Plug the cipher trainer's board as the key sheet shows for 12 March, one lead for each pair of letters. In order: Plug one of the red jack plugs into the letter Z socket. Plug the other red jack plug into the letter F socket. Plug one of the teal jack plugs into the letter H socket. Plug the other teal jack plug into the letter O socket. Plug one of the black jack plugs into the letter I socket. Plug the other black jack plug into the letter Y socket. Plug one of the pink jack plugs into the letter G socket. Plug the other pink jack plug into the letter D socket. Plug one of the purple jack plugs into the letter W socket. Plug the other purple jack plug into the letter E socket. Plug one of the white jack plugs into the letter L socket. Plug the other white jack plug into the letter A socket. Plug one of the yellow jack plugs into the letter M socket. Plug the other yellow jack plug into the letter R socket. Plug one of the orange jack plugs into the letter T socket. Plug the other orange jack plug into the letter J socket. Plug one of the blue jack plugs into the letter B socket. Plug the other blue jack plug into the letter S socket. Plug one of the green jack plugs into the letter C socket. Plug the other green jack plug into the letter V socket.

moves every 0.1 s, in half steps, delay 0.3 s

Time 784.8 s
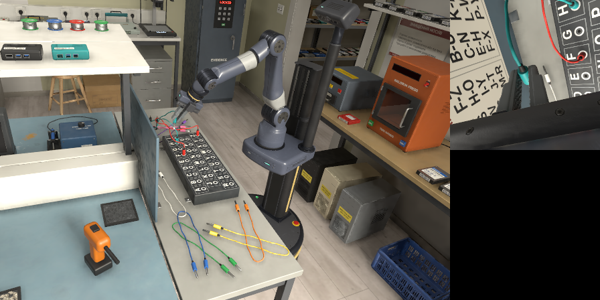C531 R468677596446584503578548540013e564593637

R525502513527482517500
R525502513526482519500
R527502514526480519500
R527506514527478517500
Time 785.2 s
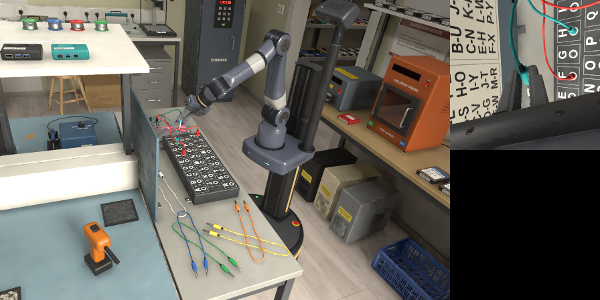C531 R473677599436576513567547557013e569591637

R525508513525478516500
R527512514525476516500
R527518514525476513500
R527526514524476510500
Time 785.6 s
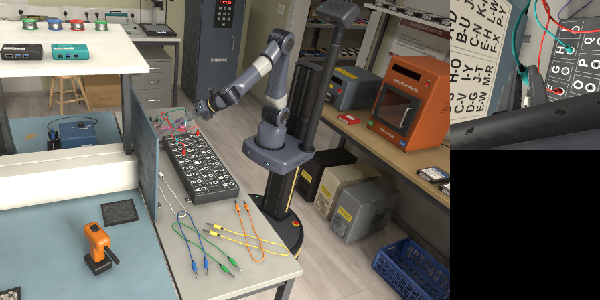C531 R479678601424562517549540577013e573591639

R525534516525474509500
R524548515526474504500
R523562512526476500500
R518572509525482494500
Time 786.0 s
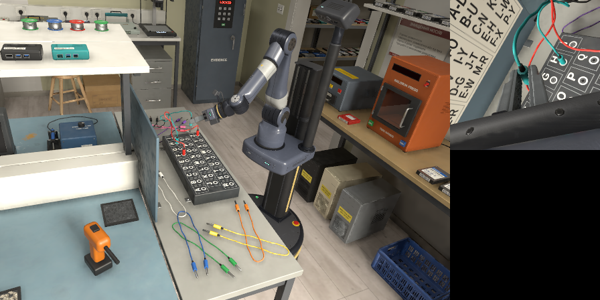C531 R485682604415552513530528591013e575590640

R512576507522488490500
R506562506516494489500
R502544504510498492500
R502522501505500496500
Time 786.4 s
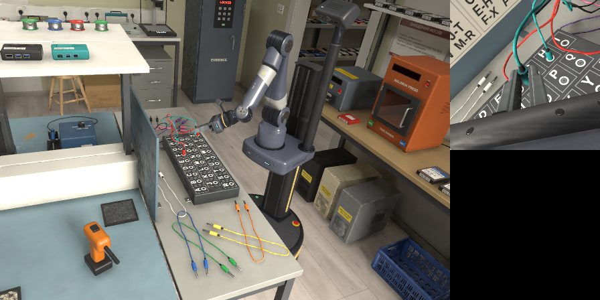C531 R490694607414550507514509599013e570592634

R500506500
hold
hold
R499500502501500506500
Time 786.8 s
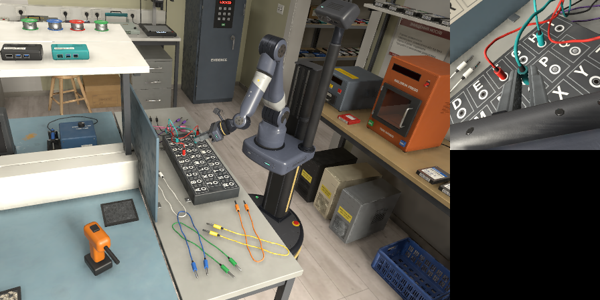C531 R491705607416554509511500599013e563595627

R499502502502500513500
R499506502502500513500
R499506502502500513500
R499506502
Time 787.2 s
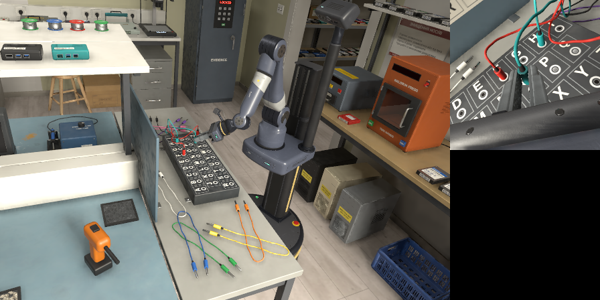C531 R491705607416553510511500599013e563596626

R502508501
R501510503
R499514502
R499516502
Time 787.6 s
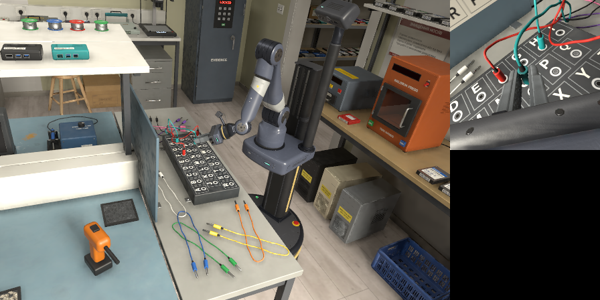C531 R490706607412546510511499599013e559598620

R502514501
R502508501
hold
hold
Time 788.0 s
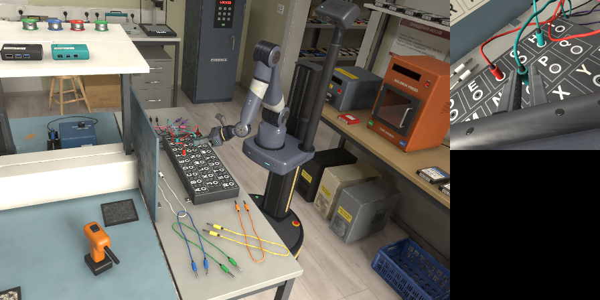C531 R490709607412546510511499599013e557600618

R499510502
R499520502
R501524503
R501524503
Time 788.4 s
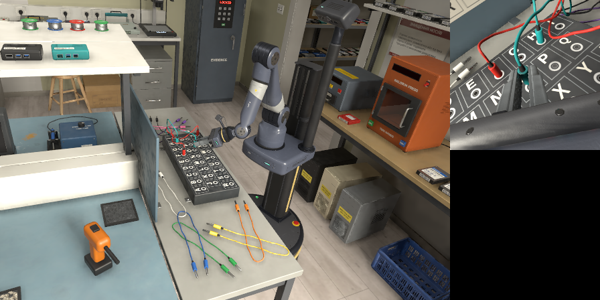C531 R491710607412546510511499599013e556601617

R499526502
R499528502
R499524502
R499518502
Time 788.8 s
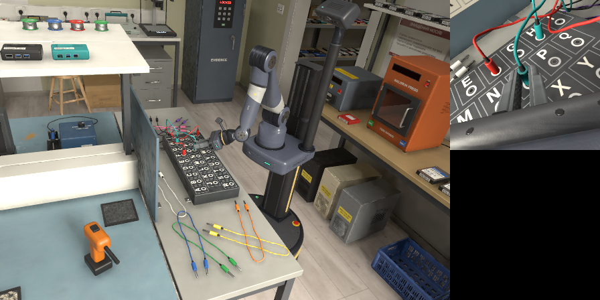C531 R491713607411544510511500599013e553604613

hold
hold
R501510503
R501502503
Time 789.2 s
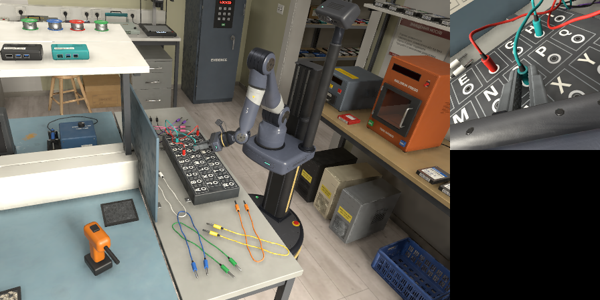C531 R490715607410543510511499599013e551606610

R501498503
R501496503
R502494501
hold
hold
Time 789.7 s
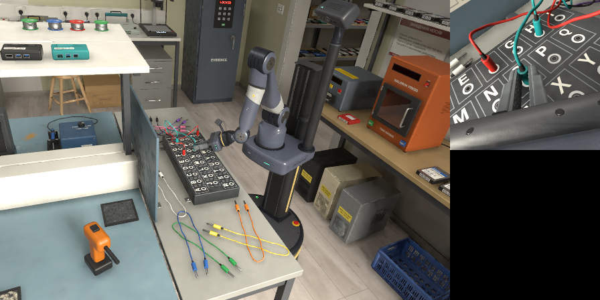C531 R490715607411545510511499599013e552605612

R502494501499500502514
hold
hold
hold
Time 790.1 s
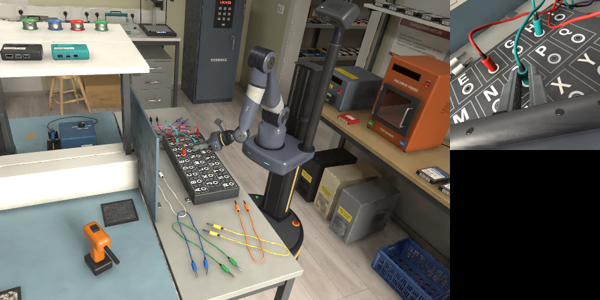C531 R490715607412546510511499599013e552605612

R506494501
R519482500
R533464500
R543444499
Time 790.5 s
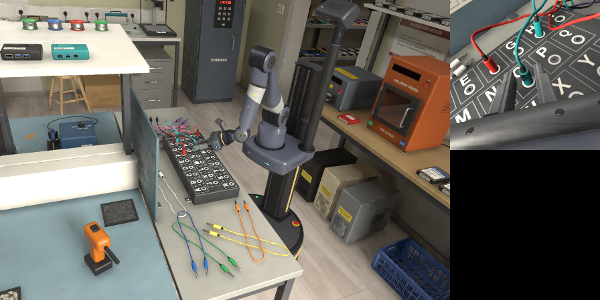C531 R491714607411545510511500599027e553604613

R549426497500500500503
R552414497
R529420499507500500500
R486438500519500500500
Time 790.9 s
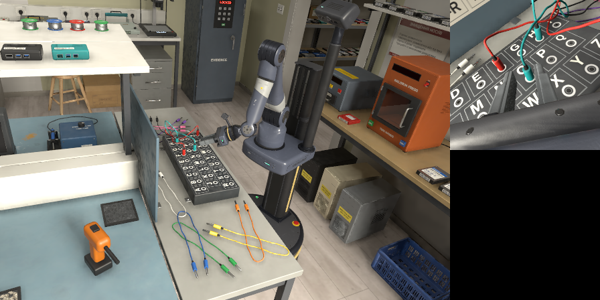C531 R497707607411545510511500599027e562598618

R452460501531498500500
R443476505536498499500
R446486507538500495500
R448490508536500494500
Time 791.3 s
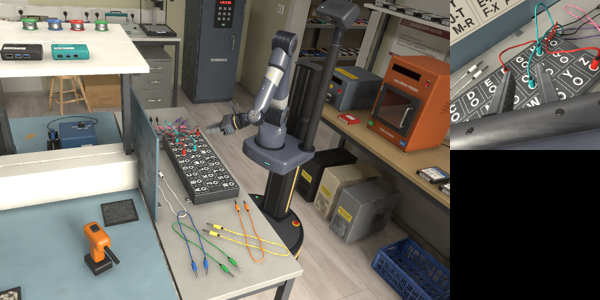C531 R500690606411544514510490599030e576591635

R448492512538498493500
R448494515537498490500
R449496518535498489500
R448496519536498487500
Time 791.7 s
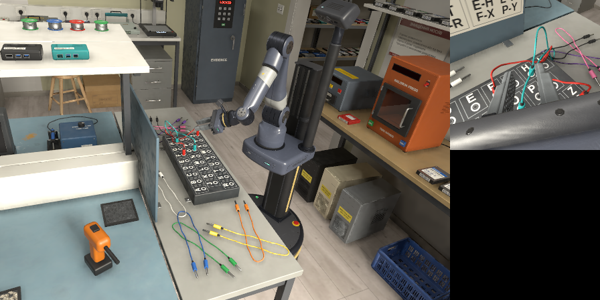C531 R490687607413543524509466594030e571592632

R450496520536500487500
R450496523535500486500
R451496526534498483500
R452496529533498481500
